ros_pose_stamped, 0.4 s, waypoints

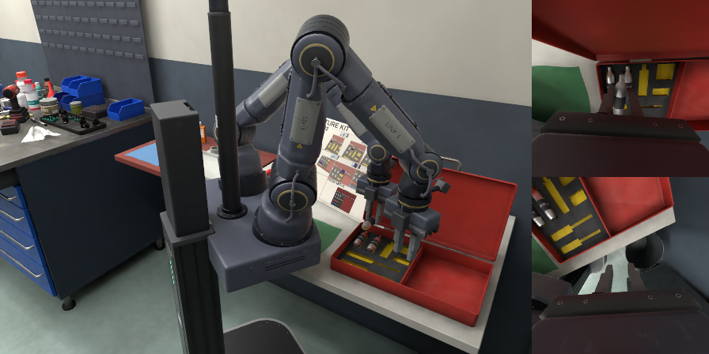R 252 -392 182, 0 0 -100, 16 -99 0, 26. L 363 -150 103, 0 0 -100, 39 -92 0, 20. Base. Camera -328 -930 741, 36 82 -45, 91 -41 -2
right_pose: {position: {x: 0.2519, y: -0.3917, z: 0.1821}, orientation: {x: -0.997, y: -0.079, z: -0.001, w: 0.001}}
right_gripper: {position: 0.0264}
left_pose: {position: {x: 0.3625, y: -0.1499, z: 0.1035}, orientation: {x: -0.980, y: -0.197, z: 0.002, w: 0.002}}
left_gripper: {position: 0.0204}
base: {forward: 0.0000, left: 0.0000, turn_left: 0.000}

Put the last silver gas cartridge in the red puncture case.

right_pose: {position: {x: 0.2520, y: -0.3916, z: 0.1821}, orientation: {x: -0.997, y: -0.079, z: -0.001, w: 0.001}}
left_pose: {position: {x: 0.3893, y: -0.2029, z: 0.0777}, orientation: {x: -0.966, y: -0.257, z: -0.002, w: 0.001}}
left_gripper: {position: 0.0003}
